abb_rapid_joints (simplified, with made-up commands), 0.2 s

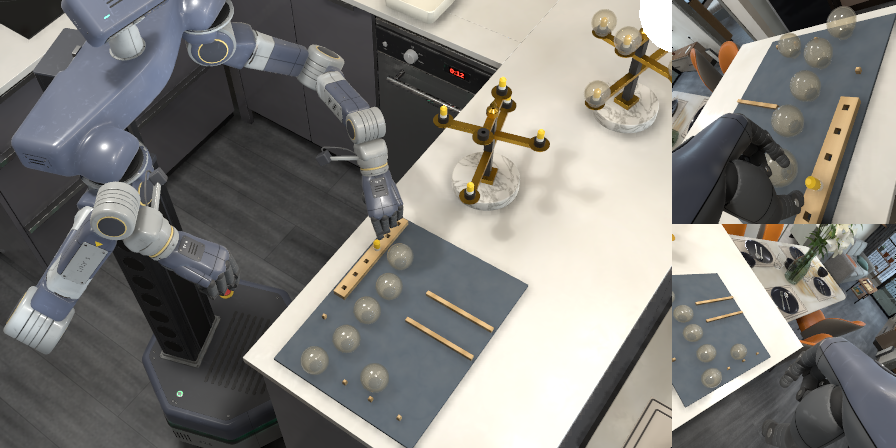R joints 91 90 -36 107 101 -105 12, 343 -373 411, 0 0 -100, 99 15 0, 24, tips 15 20 125, 15 74 126, 6 44 75, -10 40 66, -21 40 59. L joints 33 52 -73 91 58 -68 -12, 500 24 99, 1 0 -100, -52 85 0, 16, tips 15 -25 125, 15 -68 126, 6 -44 74, -10 -40 66, -22 -40 59. Torso joints 703. Base. Camera 863 -1020 1614, -24 55 -80, 95 31 -8
T_ROB_R: MoveAbsJ [90.5,90.0,-35.7,107.4,100.7,-105.1,12.3], v10, fine, tool0;
T_ROB_R: g_MoveTo 23.8;
T_ROB_R: Set_thumb [15.1,19.9,124.6];
T_ROB_R: Set_index [15.3,74.0,125.6];
T_ROB_R: Set_middle [6.4,43.6,74.5];
T_ROB_R: Set_ring [-9.8,40.3,65.9];
T_ROB_R: Set_little [-21.0,39.5,59.1];
T_ROB_L: MoveAbsJ [32.5,52.4,-72.6,91.0,58.2,-67.9,-11.8], v10, fine, tool0;
T_ROB_L: g_MoveTo 15.8;
T_ROB_L: Set_thumb [15.2,-25.2,124.6];
T_ROB_L: Set_index [15.1,-68.3,125.6];
T_ROB_L: Set_middle [6.3,-43.7,73.9];
T_ROB_L: Set_ring [-10.1,-40.2,65.8];
T_ROB_L: Set_little [-21.7,-39.5,59.4];
Set_torso [702.8];
Set_base [0.0,0.0,0.0];

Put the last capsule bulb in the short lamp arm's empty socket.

T_ROB_R: MoveAbsJ [90.6,89.9,-35.7,107.5,100.7,-105.1,12.3], v10, fine, tool0;
T_ROB_R: Set_thumb [15.8,20.5,124.4];
T_ROB_R: Set_index [14.4,74.0,125.5];
T_ROB_R: Set_middle [6.3,43.5,74.6];
T_ROB_R: Set_ring [-9.9,39.7,65.8];
T_ROB_R: Set_little [-20.7,39.5,59.2];
T_ROB_L: MoveAbsJ [32.2,50.8,-73.5,90.0,57.4,-66.4,-13.2], v80, fine, tool0;
T_ROB_L: g_MoveTo 15.9;
T_ROB_L: Set_thumb [15.6,-25.0,124.6];
T_ROB_L: Set_index [14.9,-68.5,125.5];
T_ROB_L: Set_middle [6.3,-43.2,74.0];
T_ROB_L: Set_little [-21.5,-39.6,58.6];
Set_base [-0.1,0.1,0.0];
